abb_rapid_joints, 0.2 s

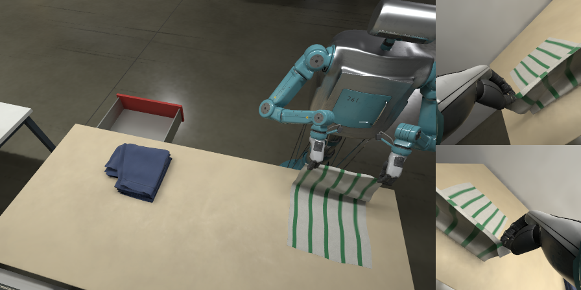R joints 20 30 -38 136 10 -101 49, 375 -154 1026, -1 0 -100, 100 0 -1, 0, tips 14 46 121, 22 52 125, 4 54 125. L joints 18 24 -38 135 4 -104 45, 374 135 1027, 0 -1 -100, -100 0 0, 0, tips 14 -44 123, 20 -55 125, 4 -51 123. Torso joints 438. Base. Camera 1052 -418 1951, -59 -15 -80, -25 97 1
T_ROB_R: MoveAbsJ [19.9,30.0,-38.4,135.9,9.8,-101.5,48.5], vmax, fine, tool0;
T_ROB_R: g_MoveTo 0.0;
T_ROB_R: Set_thumb [13.9,46.4,121.4];
T_ROB_R: Set_index [22.5,52.0,124.9];
T_ROB_R: Set_middle [4.0,54.4,124.9];
T_ROB_L: MoveAbsJ [18.1,23.6,-38.1,135.2,3.8,-103.6,45.0], vmax, fine, tool0;
T_ROB_L: g_MoveTo 0.0;
T_ROB_L: Set_thumb [14.4,-43.9,122.7];
T_ROB_L: Set_index [20.3,-54.8,125.4];
T_ROB_L: Set_middle [3.8,-50.8,123.3];
Set_torso [438.1];
Set_base [0.0,0.0,0.0];

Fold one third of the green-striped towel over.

T_ROB_R: MoveAbsJ [15.7,31.3,-40.2,137.7,6.2,-99.5,50.0], vmax, fine, tool0;
T_ROB_R: Set_thumb [18.9,68.9,109.4];
T_ROB_R: Set_index [19.0,33.4,115.5];
T_ROB_R: Set_middle [5.2,44.5,119.7];
T_ROB_L: MoveAbsJ [13.8,25.3,-39.7,137.1,1.0,-101.4,46.4], vmax, fine, tool0;
T_ROB_L: Set_thumb [19.0,-69.8,109.4];
T_ROB_L: Set_index [19.1,-34.3,115.6];
T_ROB_L: Set_middle [4.6,-44.2,119.6];
